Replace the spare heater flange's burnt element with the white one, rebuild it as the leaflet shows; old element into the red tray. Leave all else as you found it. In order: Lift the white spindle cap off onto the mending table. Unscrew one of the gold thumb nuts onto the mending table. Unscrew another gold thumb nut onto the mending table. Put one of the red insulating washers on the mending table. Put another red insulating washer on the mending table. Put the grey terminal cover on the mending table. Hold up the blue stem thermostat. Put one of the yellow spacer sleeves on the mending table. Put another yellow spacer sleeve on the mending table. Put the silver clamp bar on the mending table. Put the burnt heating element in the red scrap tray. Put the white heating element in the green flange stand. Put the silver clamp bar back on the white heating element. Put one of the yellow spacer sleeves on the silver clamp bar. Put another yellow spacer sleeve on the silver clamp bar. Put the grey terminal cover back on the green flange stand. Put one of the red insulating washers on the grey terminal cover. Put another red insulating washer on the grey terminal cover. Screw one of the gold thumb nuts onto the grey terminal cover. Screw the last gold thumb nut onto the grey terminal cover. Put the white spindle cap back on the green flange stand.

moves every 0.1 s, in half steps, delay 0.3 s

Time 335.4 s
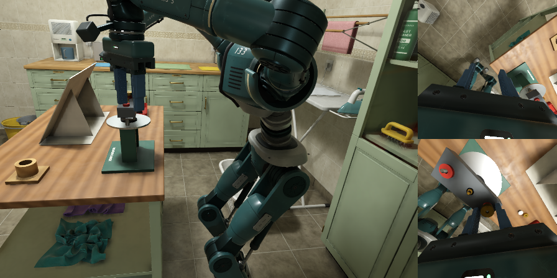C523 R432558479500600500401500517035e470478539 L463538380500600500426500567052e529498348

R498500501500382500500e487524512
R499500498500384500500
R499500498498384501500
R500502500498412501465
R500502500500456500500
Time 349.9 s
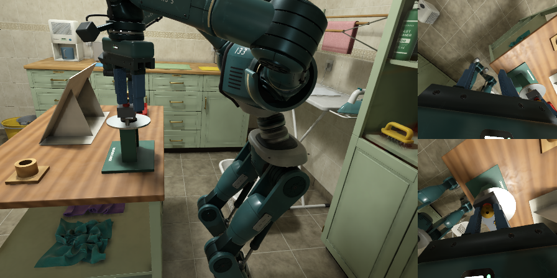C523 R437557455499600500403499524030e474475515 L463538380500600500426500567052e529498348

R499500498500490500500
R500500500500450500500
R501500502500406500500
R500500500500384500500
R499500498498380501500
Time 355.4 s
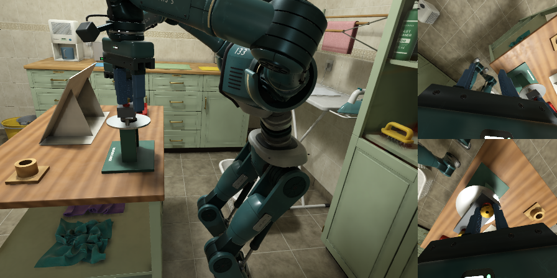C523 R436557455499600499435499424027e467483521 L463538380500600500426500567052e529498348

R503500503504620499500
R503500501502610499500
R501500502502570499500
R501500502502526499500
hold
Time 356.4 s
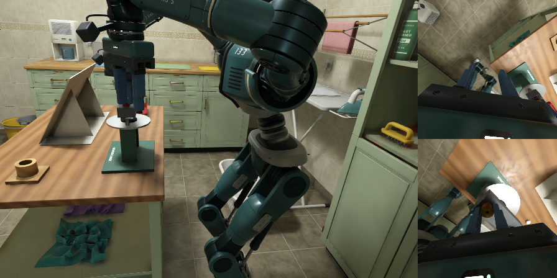C523 R437557455500600500406500534032e473476515 L463538380500600500426500567052e529498348

R500500500500490500500
R500500500500450500500
R500500500500406500500
R500500500498384501500
R498500501498378501500
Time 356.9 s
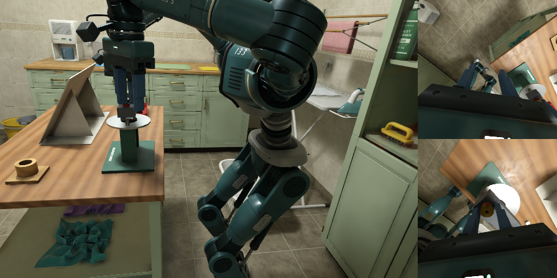C523 R437557455500600500402500519035e472477516 L463538380500600500426500567052e529498348

R498500501500378500500e480522517
R498500501500382500500
R500500500500382500500
R500502500497380499500
R499502498497380499500
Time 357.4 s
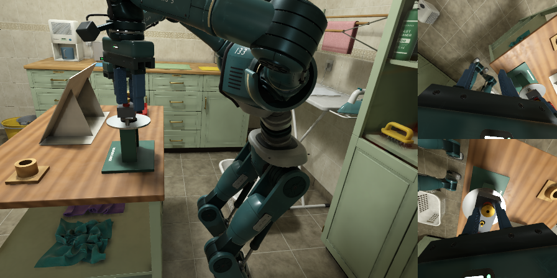C523 R436557455500600500439500421035e466483521 L463538380500600500426500567052e529498348

R499500498500378500500
R499500498500380500500e491520505
R499500498497382499500
R500500500497380499500
R500500500498380501500
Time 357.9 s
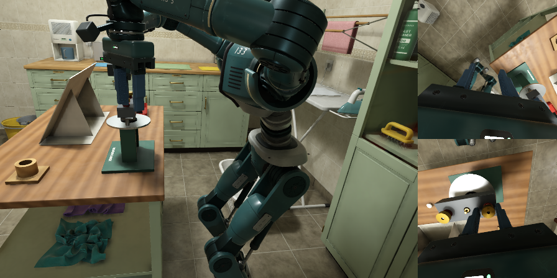C523 R436557455500600500545500411035e462491524 L463538380500600500426500567052e529498348

R502500499500380500500
R502500499500380500500e492516502
R500500500497378499500
R500500500499380498500
R502502499500380500500
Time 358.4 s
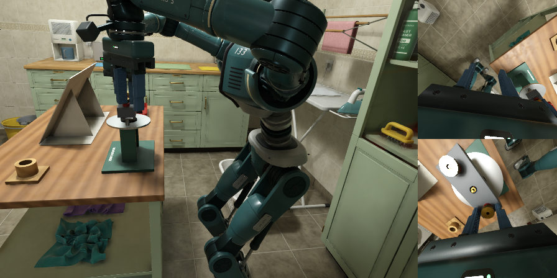C523 R437557455500600500600500502035e459497526 L463538380500600500426500567052e529498348

R502500499498378501500
R500500500497380499500e497512503
R500500500500380500500
R500500500500380500500
R502500499499380498500
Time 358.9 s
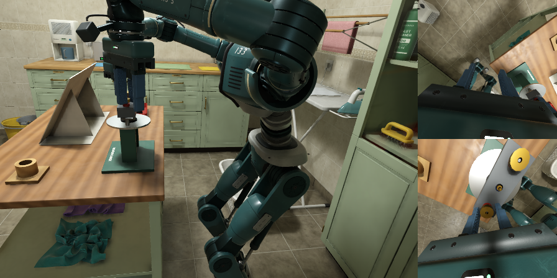C523 R437557455500600500541500591035e457502527 L463538380500600500426500567052e529498348

R501500502499380498500
R501500502498388501465
R500500500500430500500
R500500500500474500500
hold
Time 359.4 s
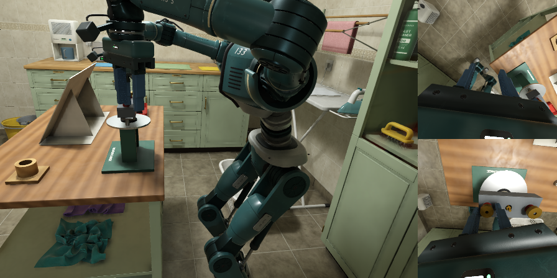C523 R437557455500600500437500578031e456506528 L463538380500600500426500567052e529498348

R498500501500510500500
R498500501500552500500e503484497
R498500501501596502500
R498500501503616501500
R498500501503620501500
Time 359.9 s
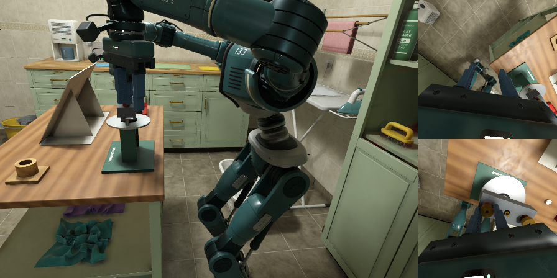C523 R437557455500600500441500580027e456505527 L463538380500600500426500567052e529498348

R496500501503622501500
R496500501503622501500
R497500503503622501500
R497500503503622501500e508476498
R497500505503622501500
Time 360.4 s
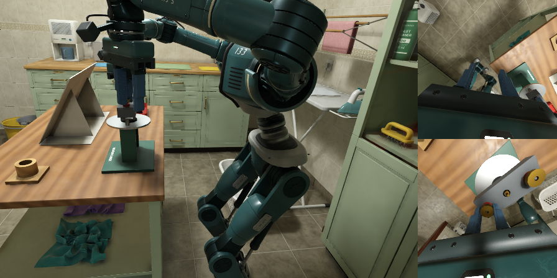C523 R437557454500600499545500589027e457502527 L463538380500600500426500567052e529498348

R497500505504622499500
R498500507504624499500
R498500507504622499500e511476494
R500500506502622499500
R500500506502624499500
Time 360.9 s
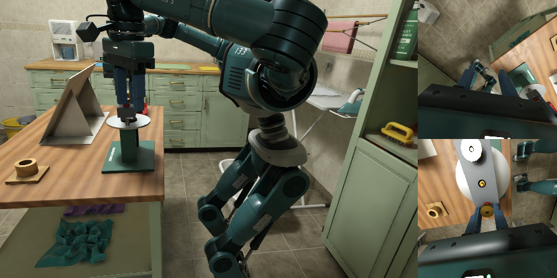C523 R437557454500600499600500499026e459497526 L463538380500600500426500567052e529498348

R500500506504622499500
R500500506504622499500
R502500506504622499500e516470491
R502500506502622499500
R502500506502624499500
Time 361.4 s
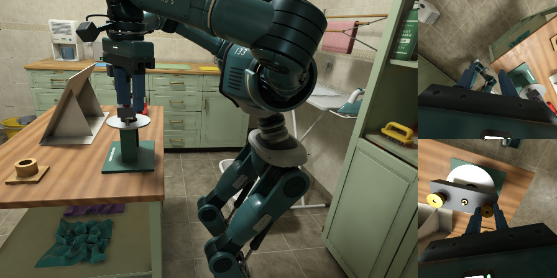C523 R436557454500600499542499409026e462491525 L463538380500600500426500567052e529498348

R504500505504622499500
R504500505504624499500
R503500503504622499500
R503500503504624499500e524470478
R503500503504624499500
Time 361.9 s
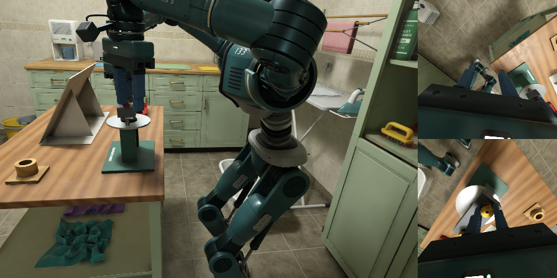C523 R436557455500600499437499423026e466484522 L463538380500600500426500567052e529498348

R503500501504622499500
R503500501502612499500
R501500502502570499500
R501500502
R501500502500504500500
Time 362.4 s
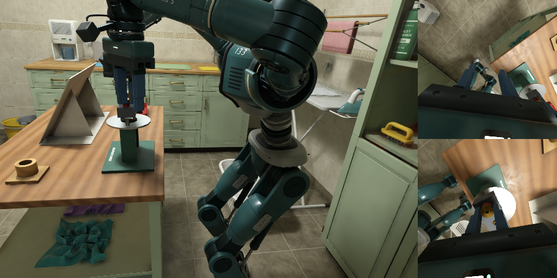C523 R437557455500600500403500523026e472477516 L463538380500600500426500567052e529498348

hold
hold
R501500502500500500510
R501500502500500500509
hold
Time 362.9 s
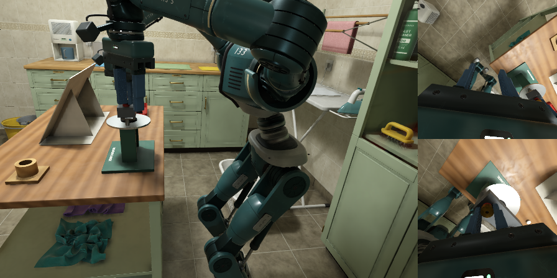C523 R437557455500600500406500534026e473476515 L463538380500600500426500567052e529498348

hold
R499500498500490500500
R500500500500448500500
R500500500499406498500
R498500501499384498500
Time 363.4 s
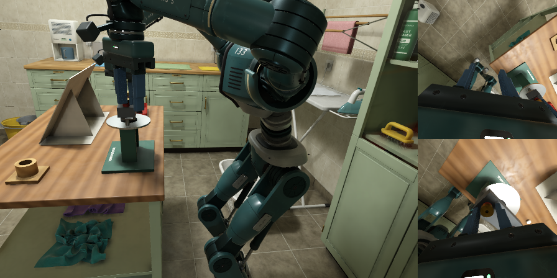C523 R437557455500600500405500531035e473476515 L463538380500600500426500567052e529498348

R498500501498380501500
R500500500498380501500
R500500500500380500500e483522514
R498502501500380500500
R499500498499380498500
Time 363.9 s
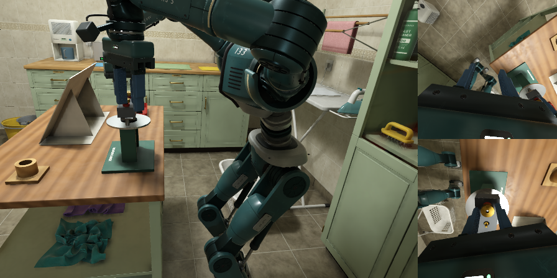C523 R437557455500600500423500436035e467483521 L463538380500600500426500567052e529498348

R499500498497380499500
R499500498498382501500
R500500500500380500500
R500500500500378500500e491518505
R500502500497380499500
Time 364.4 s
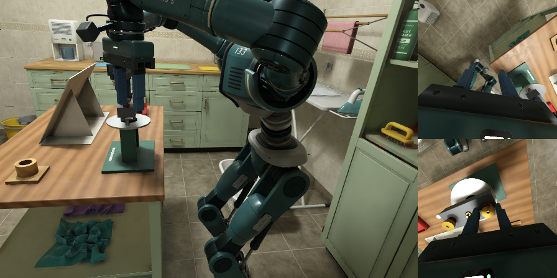C523 R436557455500600500524500403035e462490524 L463538380500600500426500567052e529498348

R502502499497380499500
R500500500500380500500
R500500500500378500500
R501500497497382499500e494514502
R502500499499380498500
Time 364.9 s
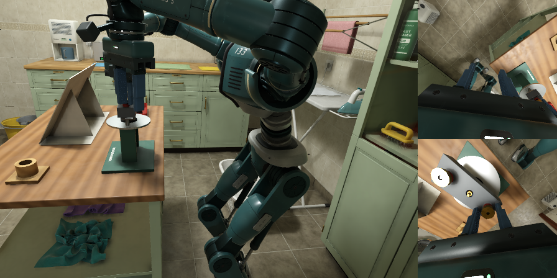C523 R436557455500600500598500480035e459496526 L463538381500600500426500567052e529498348

R500500500500380500500
R500502500498380501500
R500500500497380499500
R500500500499380498500
R500500500500378500500
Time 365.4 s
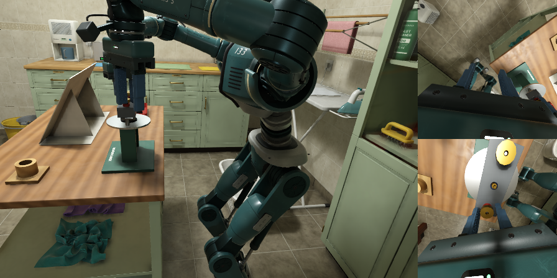C523 R437557455500600500560500580035e458501527 L463538380500600500426500567052e529498348

R503500501500380500500e498508501
R501500502500382500500
R500500500498388501465
R500500500499430498500
R500500500500474500500
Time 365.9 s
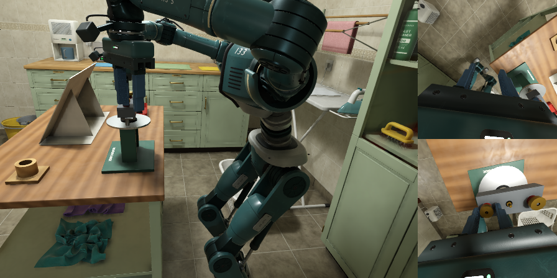C523 R437557455500600500454500589035e457505527 L463538380500600500426500567052e529498348

hold
R500500500500508500500
R500500500502550499500
R500500500502596499500
R498500501501618502500e504482499
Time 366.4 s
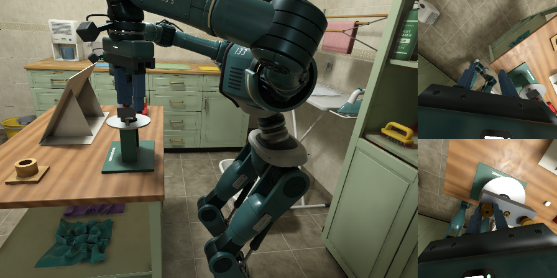C523 R437557455500600500431500572026e456506527 L463538380500600500426500567052e529498348

R498500501501620502500
R498500501503620501500
R499500503502622499500
R497500503502620499500e508478498
R497500503503620501500
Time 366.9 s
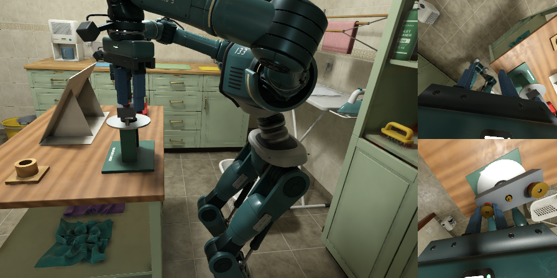C523 R437557454500600500524500597026e457503527 L463538380500600500426500567052e529498348

R497500503503622501500
R497500505504622499500
R497500505504622499500
R498500507504620499500
R500500506502620499500e510472493
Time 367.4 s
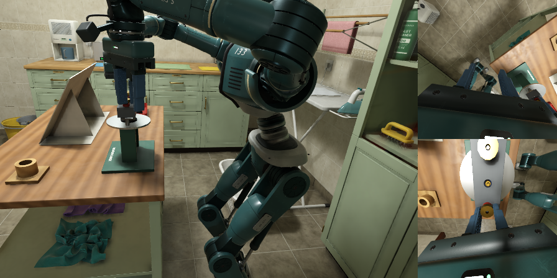C523 R437557454500600499598500520026e459498526 L463538380500600500426500567052e529498348

R500500506502620499500
R500500506504620499500
R500500506504620499500
R502500506504620499500
R502500506502620499500
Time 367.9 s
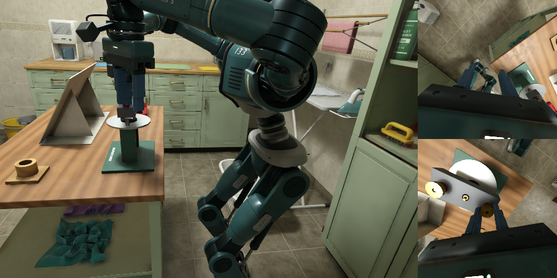C523 R436557454500600499560499420026e461492525 L463538380500600500426500567052e529498348

R502500506502618499500
R502500506504620499500e519470486
R504500505504620499500
R503500503504620499500
R503500503504620499500
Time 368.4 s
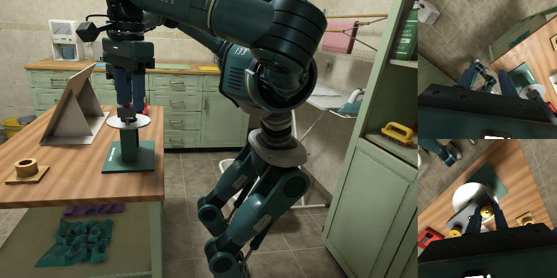C523 R436557454500600499455499411026e465486523 L463538380500600500426500567052e529498348

R503500503504620499500
R503500503504620499500
R503500501502612499500
R501500502502570499500
hold
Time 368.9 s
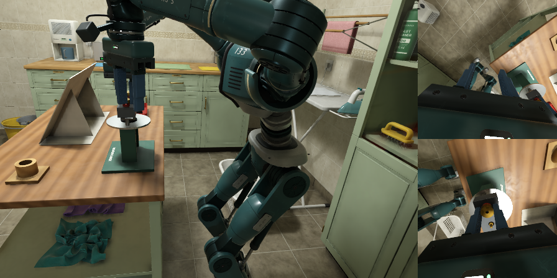C523 R437557455499600499400499503026e470479518 L463538380500600500426500567052e529498348

hold
hold
R501500502501500497510
R501500502501500497509
R501500502500500500500
hold
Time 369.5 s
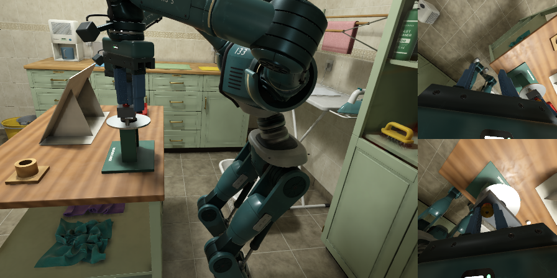C523 R437557455500600500406500533026e472477516 L463538380500600500426500567052e529498348

R499500498500474500500
R499500498500430500500
R500500500499400498500
R501500502499390498500
R498500501498390501500
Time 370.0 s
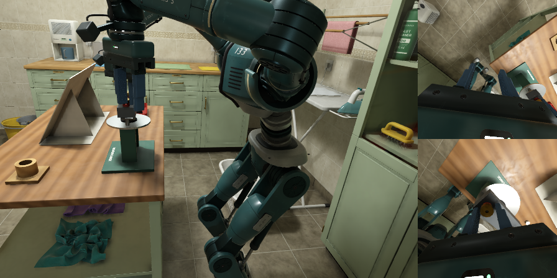C523 R437557455500600500402500520035e471478517 L463538380500600500426500567052e529498348

R500502500498388501500e485520513
R500500500500390500500
R500500500500388500500
R498500501499388498500
R500502500499390498500
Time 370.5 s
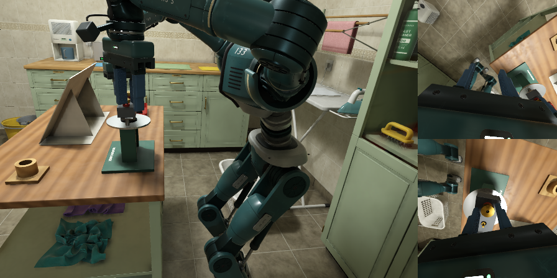C523 R437558455500600500432500427035e466485522 L463538380500600500426500567052e529498348

R499500498498390501500
R499500498498388501500
R500500500498388501500e489518506
R500500500499388498500
R500500500499390498500
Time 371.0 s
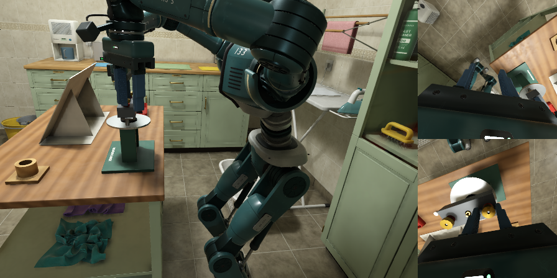C523 R436557455500600500529500404035e462492525 L463538380500600500426500567052e529498348

R499502498498388501500
R500500500498388501500
R502500499500388500500e496510501
R502500499500390500500
R501500497499388498500
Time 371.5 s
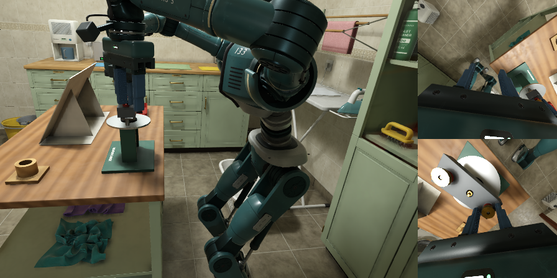C523 R436557455500600500598500478035e459497526 L463538380500600500426500567052e529498348

R500500500499388498500
R500500500500390500500
R502500499498388501500
R503502501499388498500
R501500502499388498500e497512503
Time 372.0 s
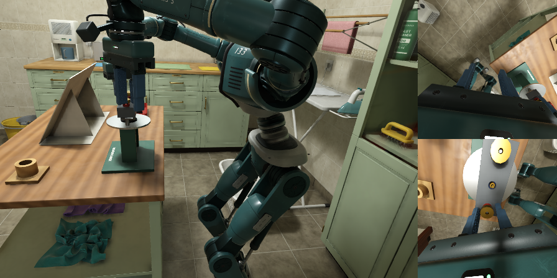C523 R437557455500600500569500573035e457502527 L463538380500600500426500567052e529498348

R498500501500388500500
R500500500498390501500
R500500500499390498500
R501500502500412500486
R500500500500458500500
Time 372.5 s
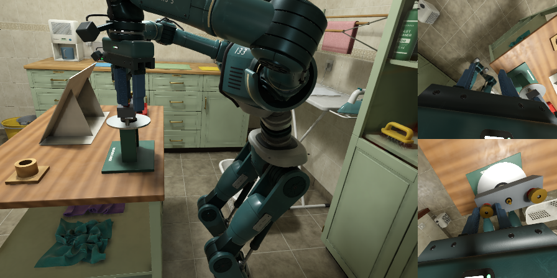C523 R437557455500600500472500596035e456506527 L463538380500600500426500567052e529498348

hold
R498500501500500500500
R498500501500526500500
R498500501500570500500e503484497
R498500501501602502500
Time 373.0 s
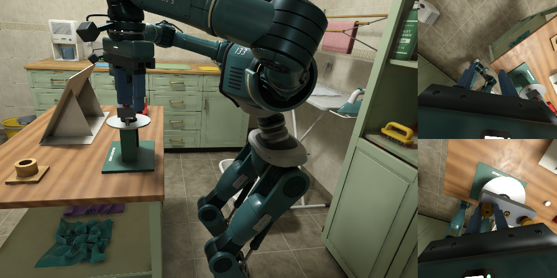C523 R437557455500600500429500570027e456507527 L463538380500600500426500567052e529498348

R498500501501610502500
R498500501502612499500
R498500501502614499500
R497500503503614501500
R497500503503614501500
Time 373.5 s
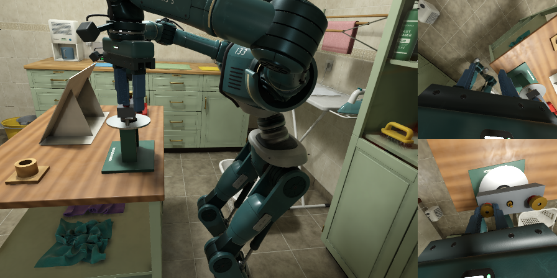C523 R437557454500600500495500600027e457504527 L463538380500600500426500567052e529498348

R497500503503614501500e508478498
R497500505503614501500
R497500505504614499500
R497500505504614499500
R497500505503614501500
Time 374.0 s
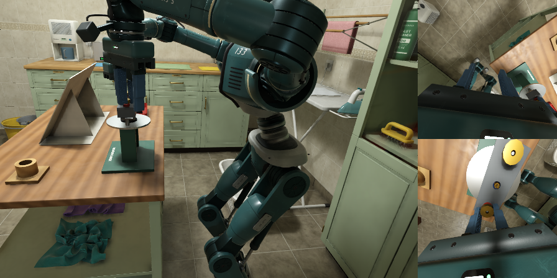C523 R437557454500600499584501555027e458500527 L463538380500600500426500567052e529498348

R498500507503616501500e509474495
R500500506504616499500
R500500506504612499500
R500500506502614499500
R502500506502614499500
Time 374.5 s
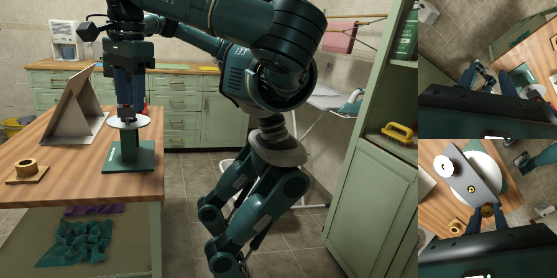C523 R436557454500600499589500455027e460495526 L463538380500600500426500567052e529498348

R502500506502614499500e514472491
R502500506504612499500
R502500506504612499500
R504500505504616499500
R504500505502614499500
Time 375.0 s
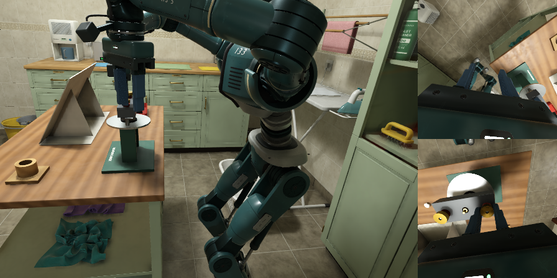C523 R436558454500600499506499400027e463489524 L463538380500600500426500567052e529498348

R503500503502612499500
R503500503504614499500
R503500503504616499500
R503500503502618499500e524470478
R503500501502616499500
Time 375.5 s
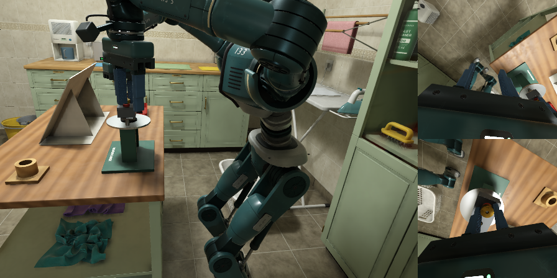C523 R436558455500600499417499444027e467483521 L463538380500600500426500567052e529498348

R502500499502590499500
R500500500500546500500
hold
hold
hold
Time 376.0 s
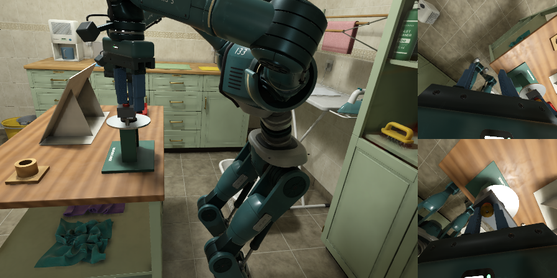C523 R437558455500600500405500532028e472477516 L463538380500600500426500567052e529498348

hold
hold
R499500503
hold
hold
R499500503500500500514
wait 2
R502500499
hold
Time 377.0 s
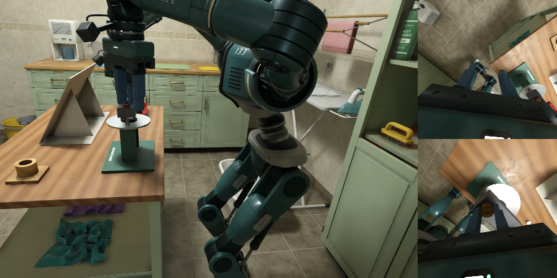C523 R437558455500600500406500533036e472477517 L463538380500600500426500567052e529498348

hold
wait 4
R499500498
hold
hold
hold
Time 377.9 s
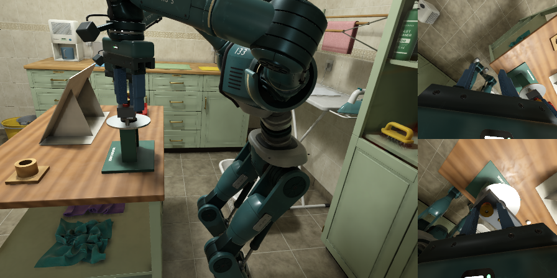C523 R437558455500600500406500533041e472477516 L463538380500600500426500567052e529498348

R502500499500500500494
hold
R500500500
hold
R498500501500474500500
R500500500499428498500
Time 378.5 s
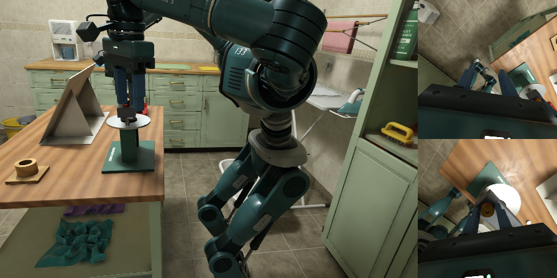C523 R437558455500600500406500533035e472477516 L463538380500600500426500567052e529498348

R500502500499396498500
R499500503500386500500
R498500501498384501500
R500500500498382501500
R500500500500384500500
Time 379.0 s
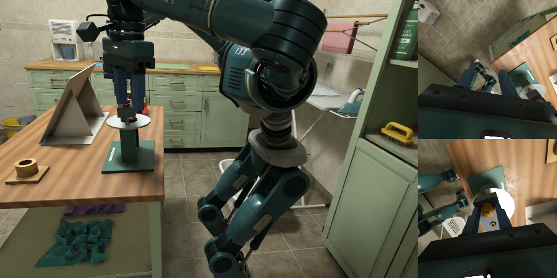C523 R437558455500600500405500467035e468482520 L463538380500600500426500567052e529498348

R500500500500384500500
R499502498500408500465
R500502500500456500500
hold
R501500504500500500500
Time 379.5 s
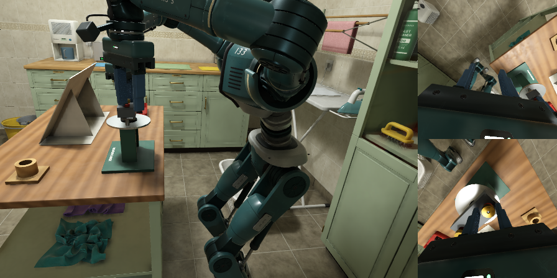C523 R437558455500600500478500402033e463489524 L463538380500600500426500567052e529498348

hold
hold
R501500504500528500500e508486498
R502500506502574499500
R502500506502610499500
R500500506502622499500
